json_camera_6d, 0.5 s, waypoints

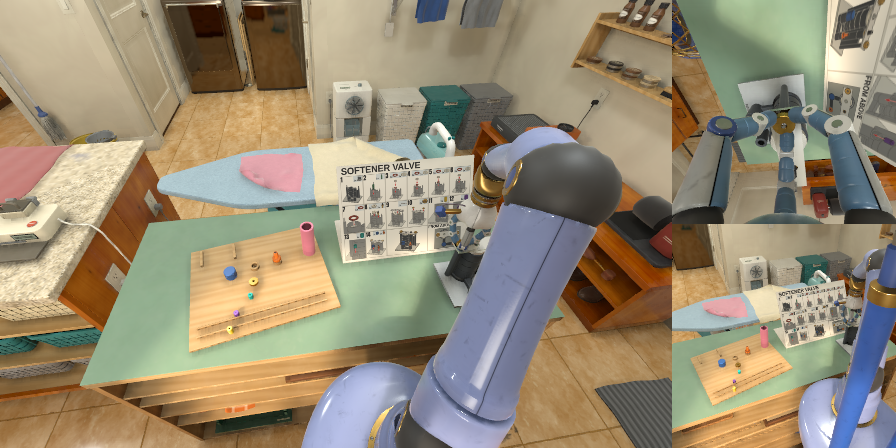R 337 50 773, -1 70 71, 48 -62 61, 18, tips 0 -18 144, 17 5 146, -12 11 144. Base. Camera 750, 0 -69 -72
{"arm": {"position": [0.337, 0.050, 0.773], "rotation": [-0.875, -0.350, 0.335, 0.484, -0.623, 0.615], "gripper": 0.018, "thumb": [0.000, -0.018, 0.144], "index": [0.017, 0.005, 0.146], "middle": [-0.012, 0.011, 0.144]}, "base": [0.000, 0.000, 0.000]}

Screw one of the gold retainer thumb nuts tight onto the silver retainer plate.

{"arm": {"position": [0.338, 0.049, 0.772], "rotation": [-0.579, -0.581, 0.571, 0.815, -0.409, 0.410], "gripper": 0.016, "thumb": [0.000, 0.007, 0.129], "index": [-0.021, -0.011, 0.116], "middle": [0.016, -0.009, 0.121]}, "base": [0.000, 0.000, 0.000]}
